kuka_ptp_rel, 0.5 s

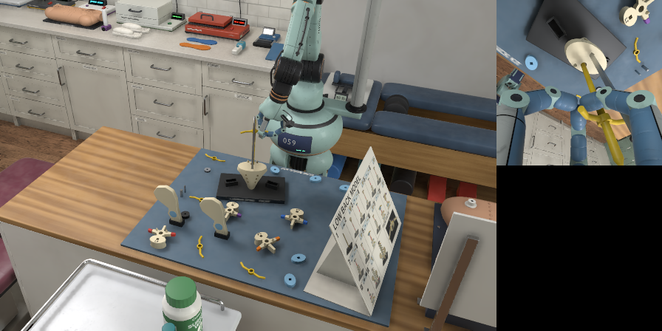R joints -5 14 108 -18 55 82, 450 -24 233, 1 -25 -97, 40 -89 23, 3, tips 0 -11 131, 8 5 131, -7 3 130. Torso joints 321. Base. Camera 1754 383 1054, -78 -27 -57, -35 93 3

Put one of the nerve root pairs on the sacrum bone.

PTP_REL {A1 0.09, A2 4.30, A3 3.14, A4 -2.02, A5 -6.90, A6 3.11}
GRIP(0.0)
SET_thumb({thumb_x 0.0, thumb_y 2.2, thumb_z 2.3})
SET_index({index_x -1.4, index_y -0.6, index_z 2.8})
SET_middle({middle_x 1.0, middle_y -0.5, middle_z 2.2})
